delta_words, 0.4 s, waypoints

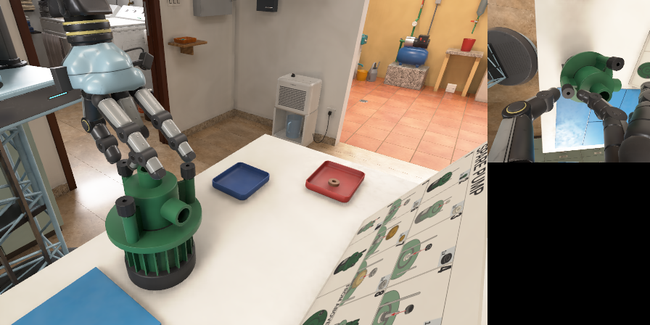R -196 253 446, 10 99 -7, 82 -13 -56, 30, tips 0 -28 176, 30 124 157, 0 25 178, -30 124 157. Base. Camera 467, 2 51 86, 100 -3 0

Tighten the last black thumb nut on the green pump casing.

R down 1 near 1 ccw 34 open 1t500500500i500500500m500500500r500500500 B500500500
